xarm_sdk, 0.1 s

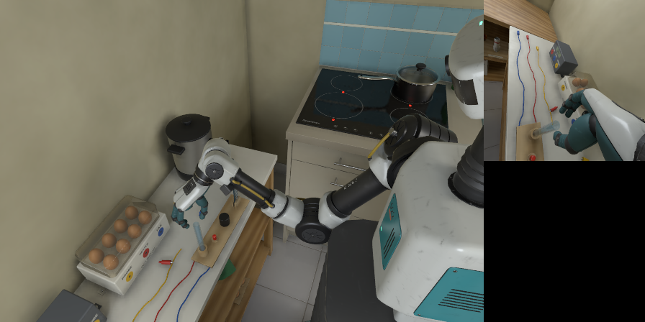R 520 -160 197, -1 0 -100, 77 64 0, 35, tips 15 24 124, 23 73 125, 6 73 125, -10 40 65, -21 39 59. Base. Camera 218 337 945, 20 -70 -69, -97 -22 -6
arm.set_servo_cartesian([519.9, -159.7, 196.5, -179.8, -0.5, 129.6])
arm.set_gripper_position(306)
arm.move_thumb(15.4, 23.7, 123.9)
arm.move_index(23.4, 73.1, 125.1)
arm.move_middle(5.9, 73.4, 124.6)
arm.move_ring(-9.7, 40.0, 65.3)
arm.move_little(-21.2, 39.0, 58.9)
base.move(0.0, 0.0, 0.0)

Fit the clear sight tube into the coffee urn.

arm.set_servo_cartesian([519.9, -159.8, 194.8, -179.9, -0.4, 129.6])
arm.set_gripper_position(351)
arm.move_thumb(15.3, 19.6, 124.6)
arm.move_index(24.4, 74.4, 125.1)
arm.move_middle(5.9, 74.3, 125.3)
arm.move_ring(-9.8, 40.0, 66.3)
arm.move_little(-20.5, 39.1, 59.7)
base.move(0.1, 0.0, 0.0)
